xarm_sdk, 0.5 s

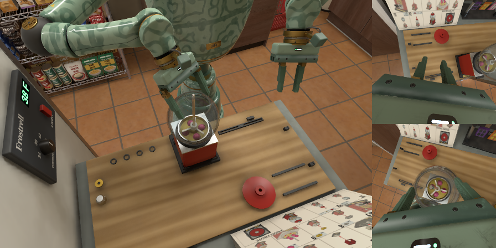R 419 -187 303, 48 27 -84, 49 -87 -1, 98. L 461 89 291, 52 -22 -83, -38 -92 1, 34. Base. Camera 787 -321 792, -53 16 -84, 34 94 -4
right.set_servo_cartesian([419.4, -187.3, 303.0, -179.6, -33.1, 28.8])
right.set_gripper_position(759)
left.set_servo_cartesian([461.4, 89.2, 290.9, 179.5, -34.3, -22.3])
left.set_gripper_position(260)
base.move(0.0, 0.0, 0.0)

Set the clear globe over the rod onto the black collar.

right.set_servo_cartesian([420.0, -187.1, 303.7, -179.8, -33.0, 29.0])
right.set_gripper_position(850)
left.set_servo_cartesian([461.4, 89.0, 291.1, 179.5, -34.3, -22.3])
